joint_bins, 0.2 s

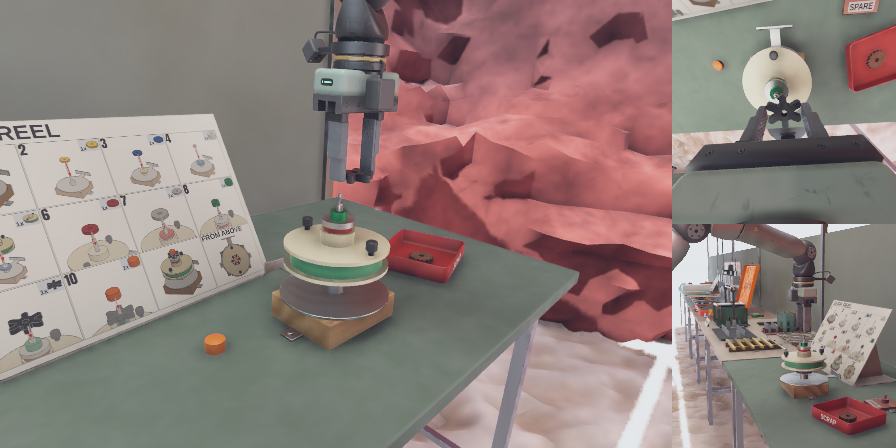R joints 31 39 51 81 -31 74 -160, 612 2 218, -1 0 -100, 3 -100 0, 49. Torso joints 479. Camera 243 425 333, 64 -69 -32, -72 -69 6

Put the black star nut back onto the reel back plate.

123 131 127 125 125 127 129 91 128
